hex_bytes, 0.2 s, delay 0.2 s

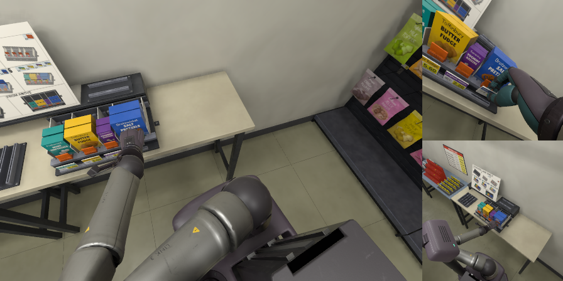R -287 643 367, -11 94 32, -30 -34 89, 0, tips 15 41 125, 24 53 126, 6 55 125, -10 43 56, -22 41 51. Base. Camera 694, 0 86 52, 100 0 0

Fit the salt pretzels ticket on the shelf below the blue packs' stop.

8027EA8908347FF865FF5800800800800800800800800800800800800800800800800800800
